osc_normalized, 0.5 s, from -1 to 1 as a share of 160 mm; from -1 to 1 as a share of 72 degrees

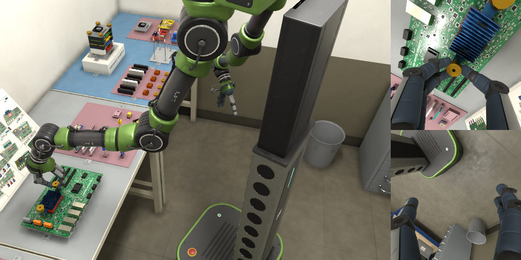R 294 -378 799, -26 18 -95, 83 -46 -31, 126, tips 0 -75 146, 12 74 147, -12 74 147. L 519 493 940, -11 -12 -99, 71 69 -16, 13, tips 0 15 144, 12 -15 146, -12 -14 146. Base. Camera -332 883 2000, 39 -60 -70, -83 -56 2

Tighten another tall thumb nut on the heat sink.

[0.000, -0.002, -0.001, 0.000, 0.000, 0.000, -1.00, 0.000, 0.000, 0.000, 0.000, 0.000, 0.000, 0.000, 0.000, 0.000, -0.012, 0.000, 0.003, -0.004, 0.003, 0.390, 0.55, 0.000, 0.134, 0.036, 0.000, -0.117, 0.027, 0.000, -0.126, 0.029, 0.000, 0.000, 0.000]
